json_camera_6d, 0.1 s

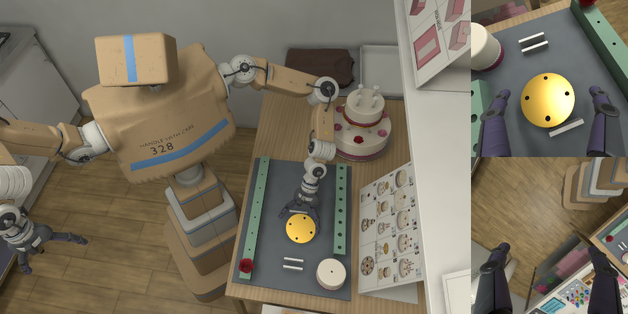R -462 253 916, 11 58 81, 87 -45 20, 126, tips 0 -74 146, 0 74 147. L 239 249 1342, -17 90 40, -86 -33 39, 126, tips 0 75 146, 0 -74 146. Base. Camera 1322, -11 -58 -81
{"right": {"position": [-0.462, 0.253, 0.916], "rotation": [-0.481, -0.682, 0.551, 0.870, -0.449, 0.203], "gripper": 0.126, "thumb": [0.000, -0.074, 0.146], "index": [0.000, 0.074, 0.147]}, "left": {"position": [0.239, 0.249, 1.342], "rotation": [-0.483, 0.280, -0.830, -0.859, -0.334, 0.388], "gripper": 0.126, "thumb": [0.000, 0.075, 0.146], "index": [0.000, -0.074, 0.146]}, "base": [0.000, 0.000, 0.000]}

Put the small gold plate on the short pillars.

{"right": {"position": [-0.462, 0.253, 0.916], "rotation": [-0.480, -0.681, 0.552, 0.870, -0.449, 0.204], "gripper": 0.126, "thumb": [0.000, -0.074, 0.146], "index": [0.000, 0.074, 0.147]}, "left": {"position": [0.240, 0.249, 1.344], "rotation": [-0.420, 0.154, -0.894, -0.888, -0.275, 0.369], "gripper": 0.126, "thumb": [0.000, 0.075, 0.146], "index": [0.000, -0.074, 0.146]}, "base": [0.000, 0.000, 0.000]}
